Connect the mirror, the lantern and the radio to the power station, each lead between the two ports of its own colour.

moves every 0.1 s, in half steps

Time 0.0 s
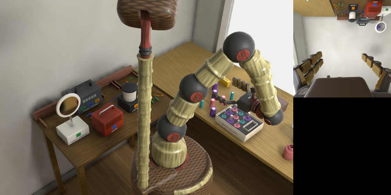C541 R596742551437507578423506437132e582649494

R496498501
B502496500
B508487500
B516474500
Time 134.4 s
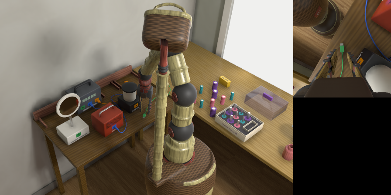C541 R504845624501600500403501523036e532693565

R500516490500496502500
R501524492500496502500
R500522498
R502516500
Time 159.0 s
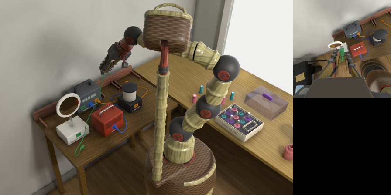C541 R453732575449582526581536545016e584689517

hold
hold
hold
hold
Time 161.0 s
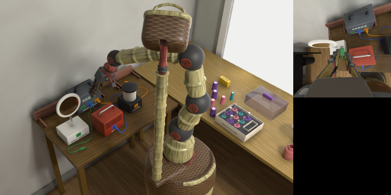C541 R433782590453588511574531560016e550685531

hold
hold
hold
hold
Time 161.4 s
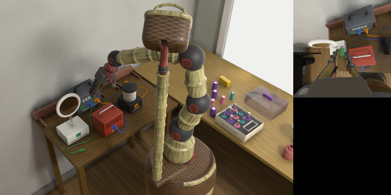C541 R433782590453587512574531560016e550685531

R500498502
R500498500
R500496500
hold
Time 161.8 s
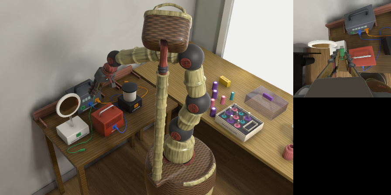C541 R433782590453587512574531560016e550685531

hold
hold
R490520514506498497500
R477546531509498496500
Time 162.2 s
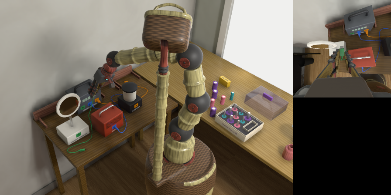C541 R431785592454588513574529561016e548685532

R463568545514498498500
R458572550516500501500
R460576550519500503500
R462576549519500503500
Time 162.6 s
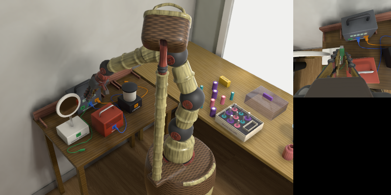C541 R422801602455586522573522564016e534687540

R470578546509498492500
R479580542499496482500
R488580537491494473500
R495576529486494470500
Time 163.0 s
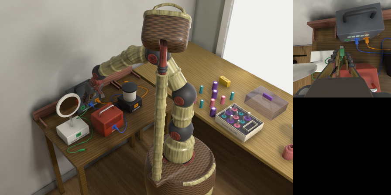C541 R418818610467592519574513566016e517693550

R500572522484494470500
R503572518484494470500
R503572518484494470500
R500570522484496470500
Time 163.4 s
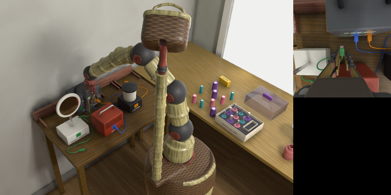C541 R418834615487599507573505568016e501702562

R492562526485496474500
R487550527490496479500
R489526516496498489500
hold
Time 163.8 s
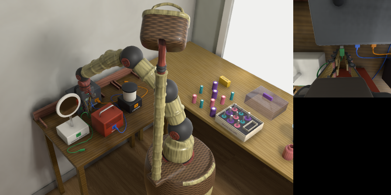C541 R415843619501600500572500569016e488713571

R504494497
hold
hold
hold
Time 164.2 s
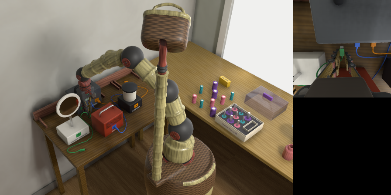C541 R416843619500600500572500569016e488713571

R492498512
R483498519
R482498522
R486498515
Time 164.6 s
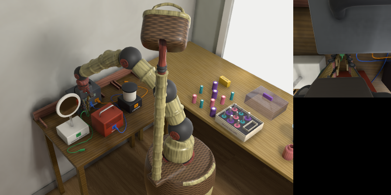C541 R412843622500600500572500569016e486715573

R494494509
R497494505
R497496505498500502500
R495498507496500503500
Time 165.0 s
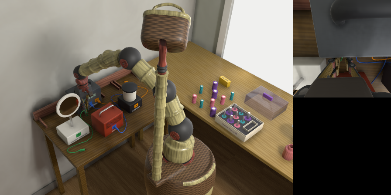C541 R411843623499600499572501569016e485716574

R496498509500500500500
R494498509505500495500
R494498509506500497500
R492498512501500504500
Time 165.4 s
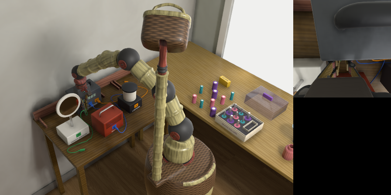C541 R410843624502600501572498569016e483718574

R494498511
hold
R494498509
hold
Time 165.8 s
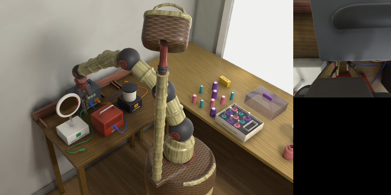C541 R410843625500600499572500569016e483718575

hold
hold
R494498509
R492498512
hold
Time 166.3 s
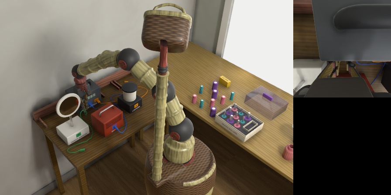C541 R409843625500600499572500569016e483718575

hold
R499498504
R504498499
R504498497
hold
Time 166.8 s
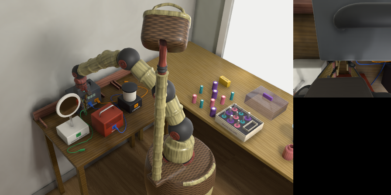C541 R409843625500600500572500569016e483718575

hold
R500498502
R499498504500500500515
hold
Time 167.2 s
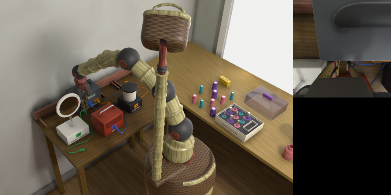C541 R409843625500600500572500569016e483718575

R498498502500498500500
R500498502
hold
hold
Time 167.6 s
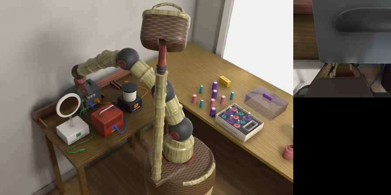C541 R408843625500600500571500570031e483718575

hold
hold
hold
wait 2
R504494497
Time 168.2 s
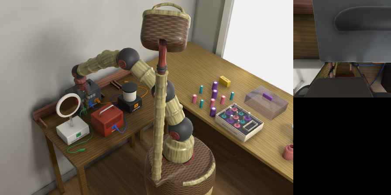C541 R409843625500600500571500570031e483718575

R506494497
hold
hold
hold
R506472497500500500505
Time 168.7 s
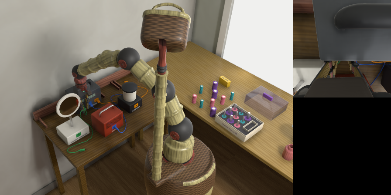C541 R409843625500600500571500570031e484717574

R511448492500504500500
R516440485503516506500
R522454476504528509500
R527464471506534513500
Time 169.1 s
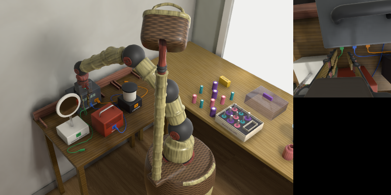C541 R412833621496600503580502560036e490710570

R529464468507536517500
R531462468507534519500
R530460466506534521500
R530460466506532521500
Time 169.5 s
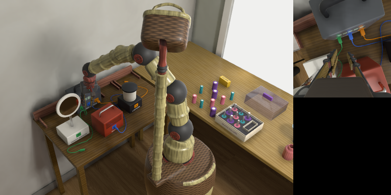C541 R418826615483598510591512539036e502701561

R530460464504532524500
R528460464502532524500
R528460462500532524500
R526462463500532522500e554470462
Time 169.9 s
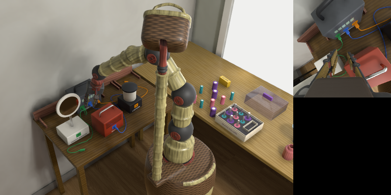C541 R423818607469594518594527518036e516693551

R526462463498532523500
R522462464496532523500
R522466464492532524500
R518468462490530522500
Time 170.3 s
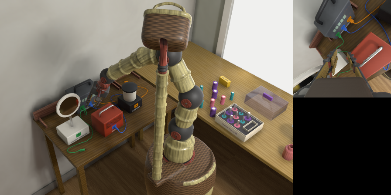C541 R427811600459588523590543495036e528689543

R515470461487532521500
R509476458485532517500
R504484457482532515500
R500496455480532512500
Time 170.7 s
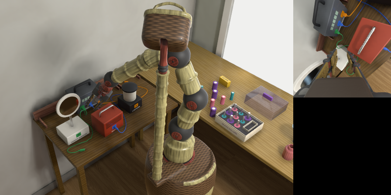C541 R428808591454585524580552471036e536687538

R495504452477532510500
R491516449476530504500
R488526445474530501500
R483536442475530496500
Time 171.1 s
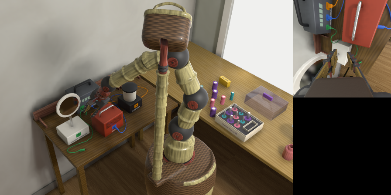C541 R426812580456588520570547445036e535688537

R483544438474530490500
R480546436475528486500
R482550436476528482500
R482550436480526479500
